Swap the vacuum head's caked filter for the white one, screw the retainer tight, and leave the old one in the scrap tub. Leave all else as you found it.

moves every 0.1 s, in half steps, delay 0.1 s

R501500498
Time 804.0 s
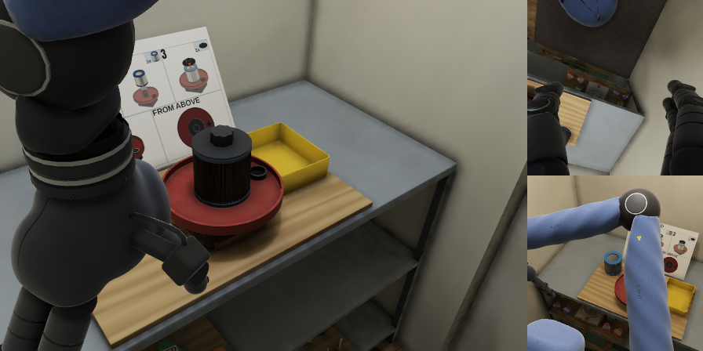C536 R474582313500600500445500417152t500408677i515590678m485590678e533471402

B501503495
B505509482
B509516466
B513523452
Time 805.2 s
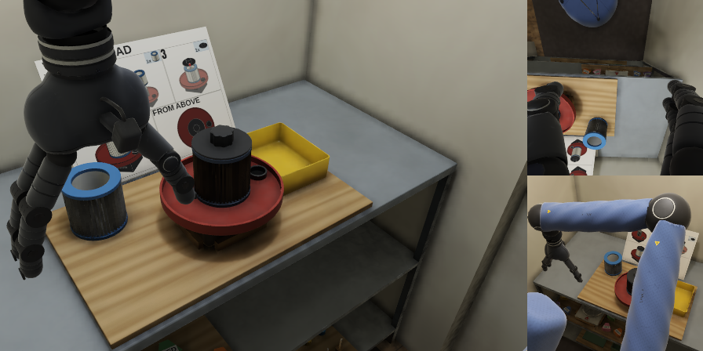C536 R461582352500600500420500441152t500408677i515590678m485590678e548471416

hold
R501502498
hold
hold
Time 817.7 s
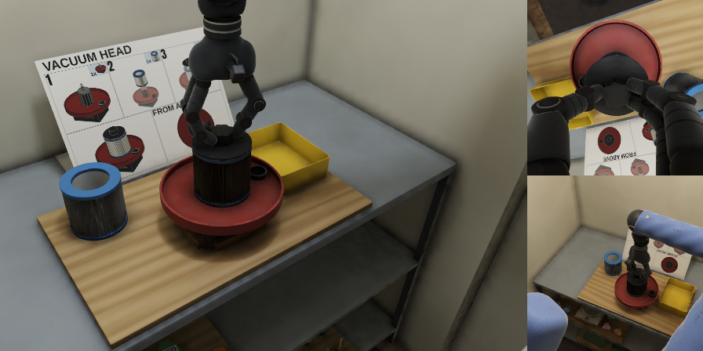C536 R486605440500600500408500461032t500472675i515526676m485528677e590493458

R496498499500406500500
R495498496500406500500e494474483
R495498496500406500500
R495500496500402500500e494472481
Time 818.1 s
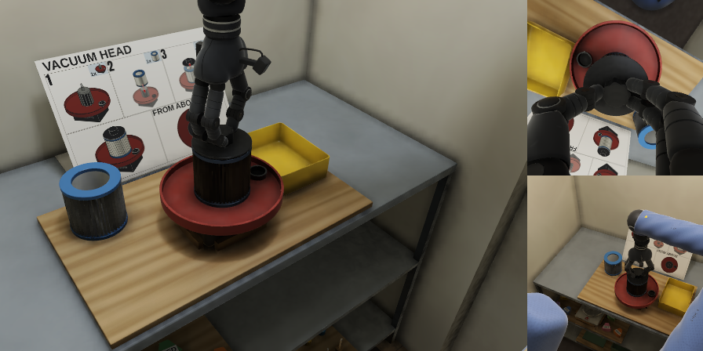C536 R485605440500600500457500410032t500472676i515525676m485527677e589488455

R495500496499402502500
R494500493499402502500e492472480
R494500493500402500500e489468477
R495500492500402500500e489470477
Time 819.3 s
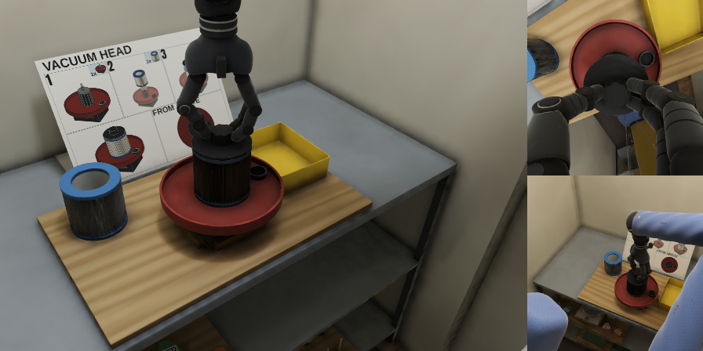C536 R484605440500600500597500524032t500472676i515526677m485528677e584468438

R502500490498402499500e488474470
R503500492498402499500e486472467
R505502493500400500500e487472465
R505500493500398500500e488472464
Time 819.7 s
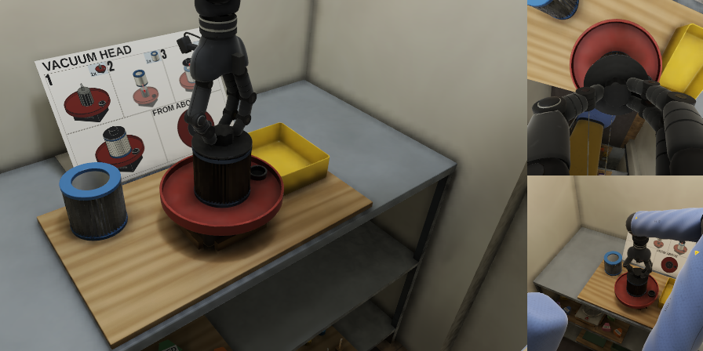C536 R484605440500600500554500584031t500473676i515526677m485528677e581461431

R505500493498398499500e486474463
R506500496498398499500e484474462
R506500496498422499500
R503500497498464499500
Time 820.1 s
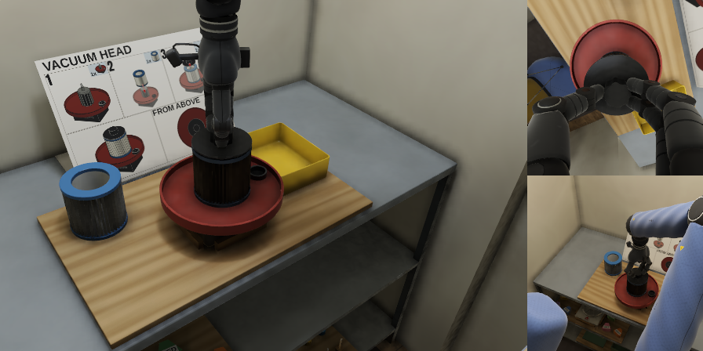C536 R484605439500600501478499598031t500473676i515526677m485528678e577455422

hold
hold
R503502497t500521492i500485495m500482494
Rt500507498i500495499m500494499e505510515
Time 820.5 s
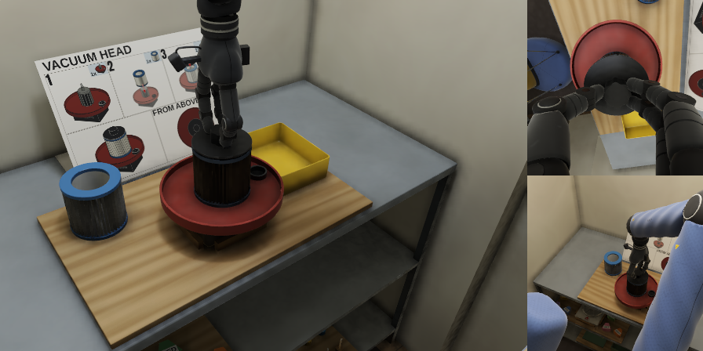C536 R484605439500600500463500593032t500473676i515526677m485528678e577454421

Rt500499500i500501500m500501500
R503500497500508500500t500498500i500502500m500502500
R501502496500546500500t500497500i500503500m500503500
R501502496498584499500t500496500i500504500m500503500
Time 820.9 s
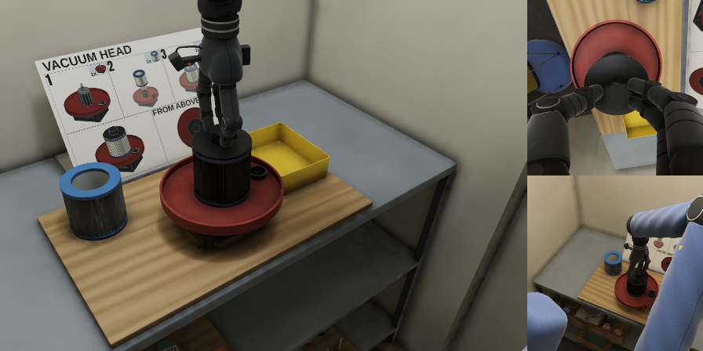C536 R485605439500600501469499595037t500470676i515529677m485531678e578455422

R501502498499600497500t500495500i500505500m500503500
R499500497501604498500i500505501
R497498497503602499500t500497501i500503501e511530534
R497500497502598501500
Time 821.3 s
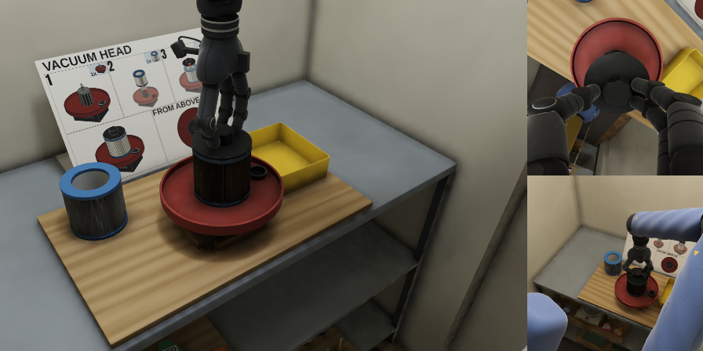C536 R485605439500600500544500590046t500466676i515534678m485534678e581461431

R497500497500596500500
R498500499501596498500e506528530
R498500499501598498500
R499500497501596498500e507530528
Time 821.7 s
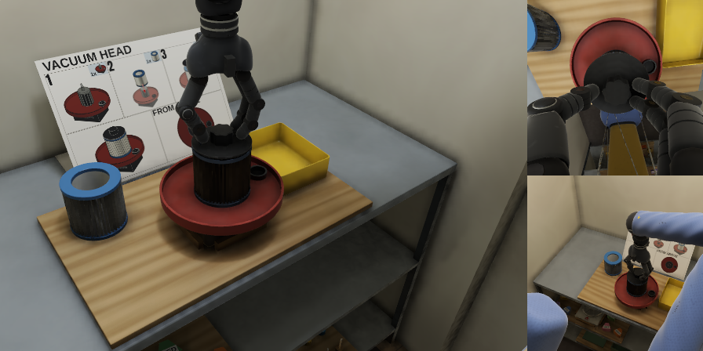C536 R484605440500600500594500535048t500464677i515535678m485534678e584468439

R500502500500596500500
R500500500502598501500e506530525
R501500498503598499500
R500500496501596498500
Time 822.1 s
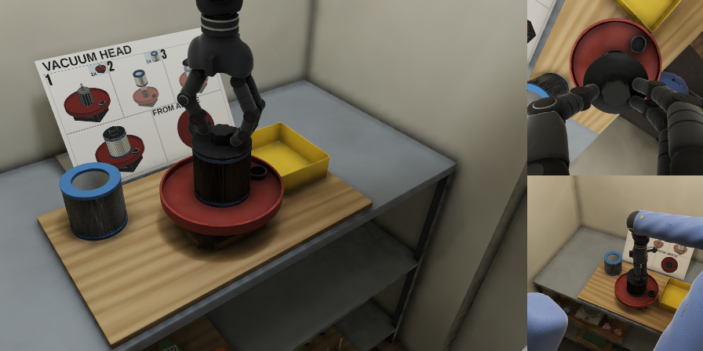C536 R484605440500600500592500461048t500464677i515535678m485535678e586475445

R501502498500596500500e504532523
R501502498500598500500
R501500498501598498500e502528518
R501500498501596498500
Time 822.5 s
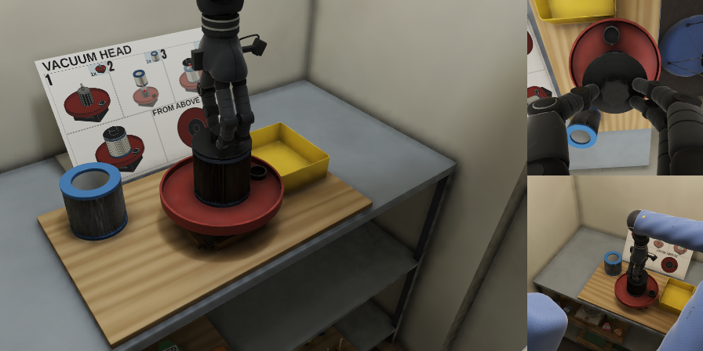C536 R485605440500600500540500408048t500464677i515535678m485535678e588482451

R499500497500596500500
R501502496500596500500e500528517
R501500496501594498500
R500500496501594498500
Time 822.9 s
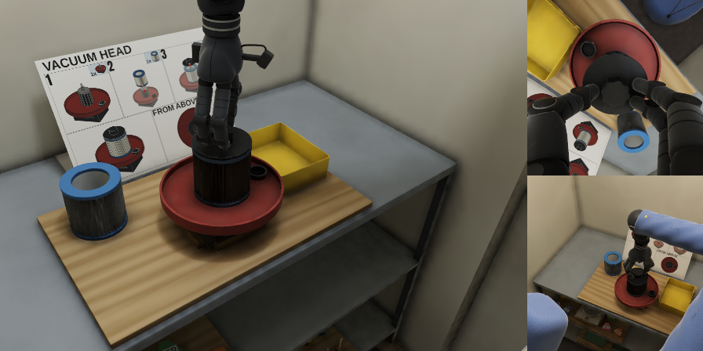C536 R485605440499600500467500406048t500464677i515535678m485535678e589488455

R501502496500594500500e500526513
R501500496500592500500
R500498496501592498500
R500500496501594498500e497522509
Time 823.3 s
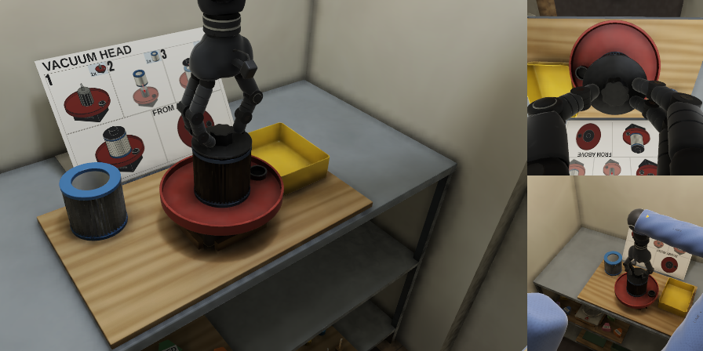C536 R485605440500600500413500451048t500464677i515535678m485535678e590493458

R500502496500572500500
R501502496500532500500
hold
hold
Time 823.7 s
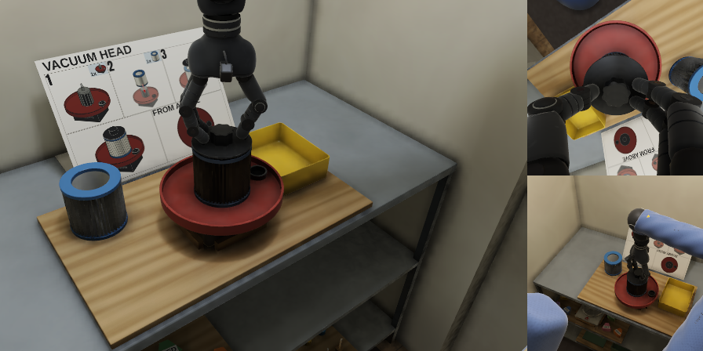C536 R485605440500600500400500491048t500464677i515535678m485535678e590497460

Rt500505500i500496500m500496500e498488495
Rt500511500i500488500m500488500
Rt500508498i500494499m500495499e498488493
Rt500501500i500498500m500498500
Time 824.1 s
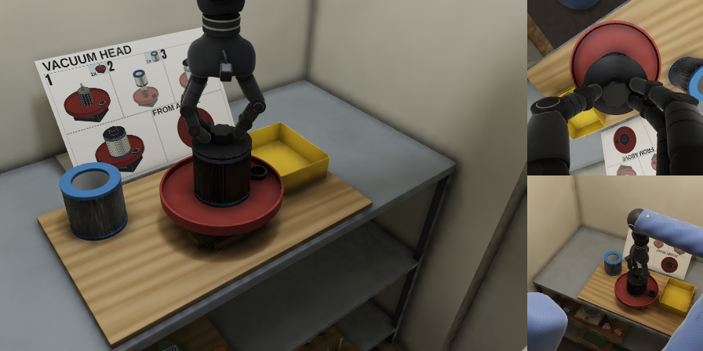C536 R485605440500600500400500491036t500470677i515529678m485529678e590495459

R499500497500498500500t500505498i500497499m500497499
R499500497500492500500t500516495i500488497m500487497
R499500497500460500500t500527490i500480494m500479494
R499500497500424500500t500531487i500477492m500476492
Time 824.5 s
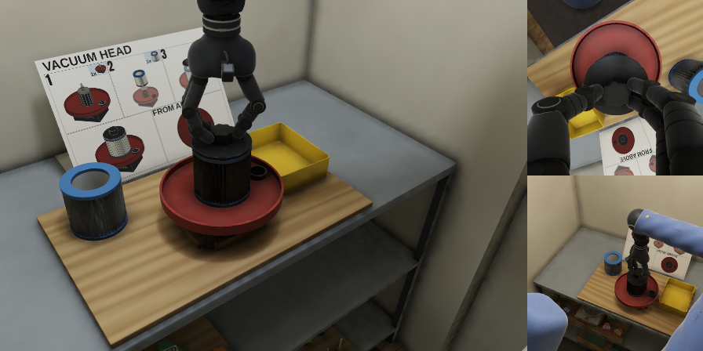C536 R485605440500600500401500484033t500471676i515527678m485528678e590494458

R499500497502408501500e497476486
R498500499502406501500
R496500499500406500500e495474485
R496500499500408500500
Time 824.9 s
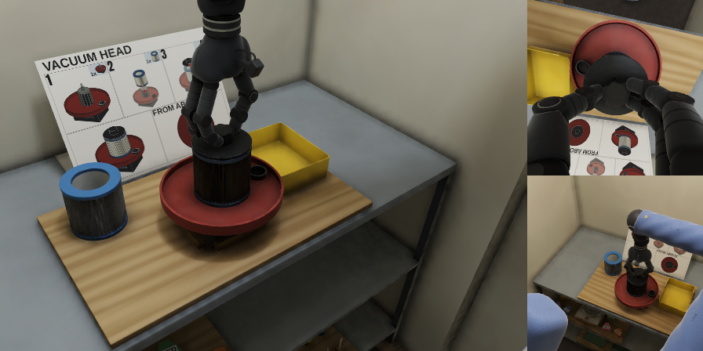C536 R485605440500600500435500424032t500472676i515525677m485527678e589490456

R497500497500406500500e495474483
R495500496500406500500
R495500496500404500500e492472480
R495500496499402502500
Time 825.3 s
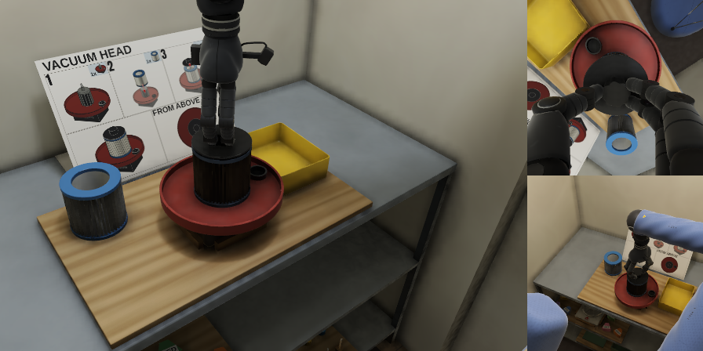C536 R485605441500600500502500400032t500472676i515525677m485527678e588484452

R496500494499402502500e493470478
R496500494500404500500
R496500492500404500500
R496500492500402500500e491470473
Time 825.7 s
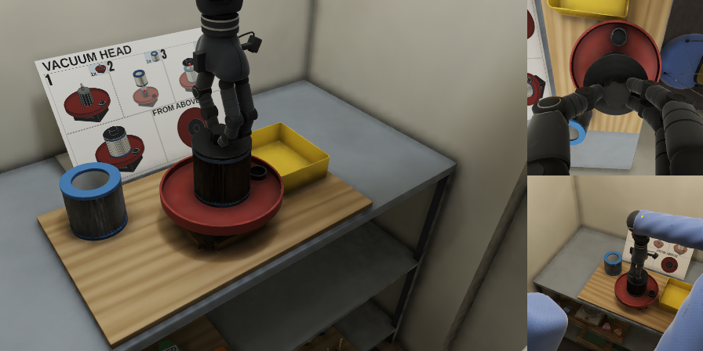C536 R485605441500600500570500429032t500472676i515525677m485527678e587477447

R496500492499402502500
R497500490498404499500e489470472
R499500491498402499500e486468469
R499502491499402502500e490470471
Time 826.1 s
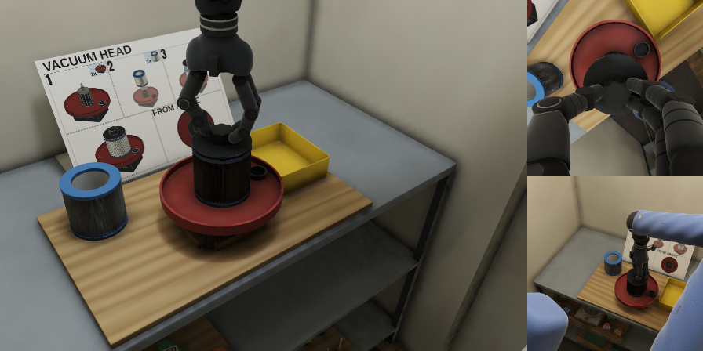C536 R484605441500600500600500496032t500472676i515526677m485527678e584470441

R502500490499402502500
R501500492500402500500
R501502492500402500500
R503502492498400499500e486472463
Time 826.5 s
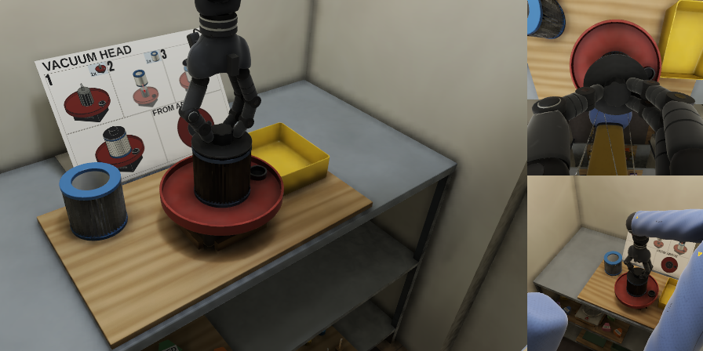C536 R484605440500600500575500567032t500472676i515526677m485528678e582463434

R505502493498398499500e485470460
R505502493499398502500e486472463
R504502495497400501500
R504502495498398499500
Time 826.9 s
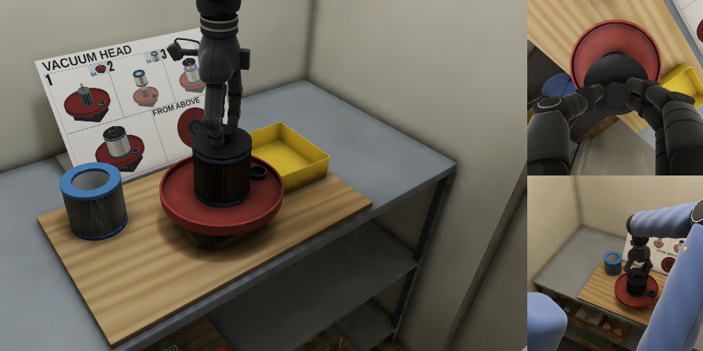C536 R484605440500600500505500600032t500472676i515526677m485528678e579456425

R504502495500426500500
R503502497500468500500
hold
hold
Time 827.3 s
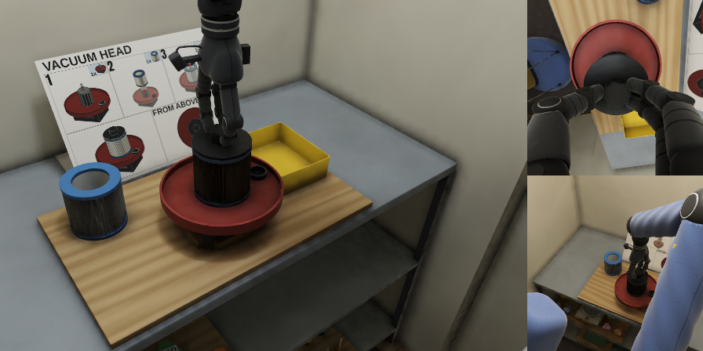C536 R485604439500600501462499592032t500472676i515526677m485528678e576453419

Rt500521493i500484495m500483495
Rt500506499i500495499m500495499e505510515
R503502497498504499500t500499500i500501500m500501500
R503502497498510499500t500498500i500502500m500502500
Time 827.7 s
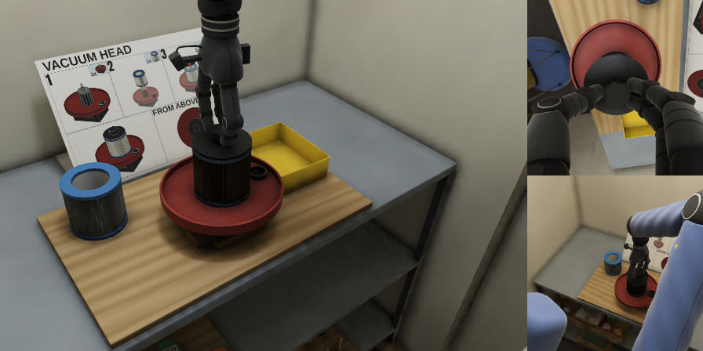C536 R485604439500600500462499593033t500471676i515527678m485528678e577453420

R501502496501546498500t500497500i500503500m500503500
R499502497501586498500t500496500i500505500m500504500
R499502497500602500500t500495500i500506500m500504500
R501502498500604500500i500506500
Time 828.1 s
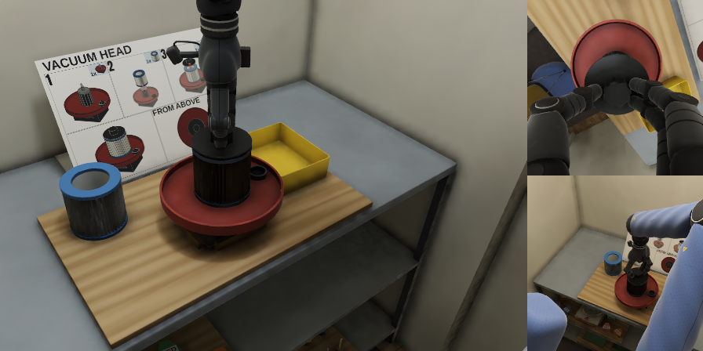C536 R485604440500600500506500600042t500468676i515531678m485533678e579456425

R499500497501600498500i500503500e510528536
R497500497501598498500t500499500
R497500497503598499500i500499500
R498500499500598500500e510530531
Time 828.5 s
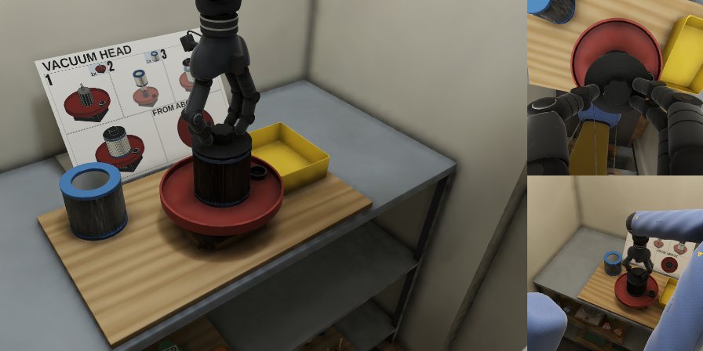C536 R484604439500600500574500567048t500465676i515535678m485535678e582463434

R498498499500596500500
R500500500501596498500
R501502498503596499500
R501502498503596499500e506530525
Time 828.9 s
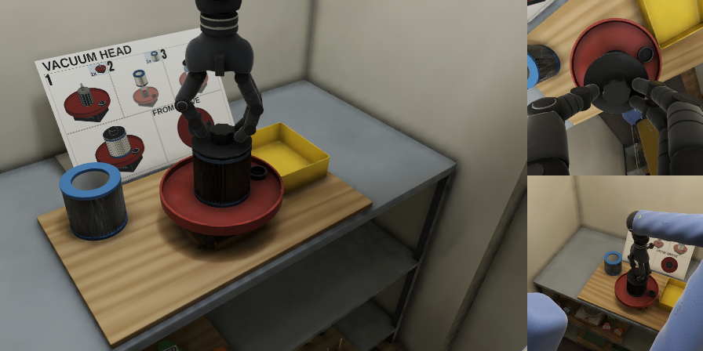C536 R484604440500600500600500498047t500464676i515535678m485535678e585470441

R499500497500598500500
R499500497500598500500e504530523
R500500500501596498500
R501500498501596498500
